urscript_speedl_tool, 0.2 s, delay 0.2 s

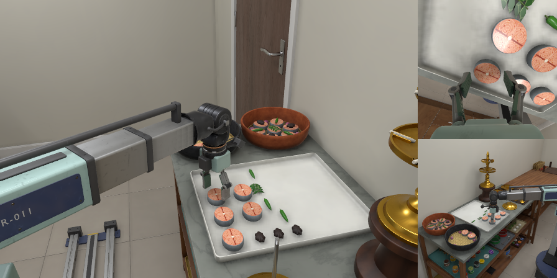R 1 606 793, 0 100 0, 67 0 -74, 67. Base. Camera 647, -2 48 88, 100 3 0

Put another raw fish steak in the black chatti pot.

speedl(in_tool([-0.002, 0.001, 0.011, 0.00, 0.00, 0.00]), a=5)
rq_move(78)
set_base([0.000, 0.000, 0.00])
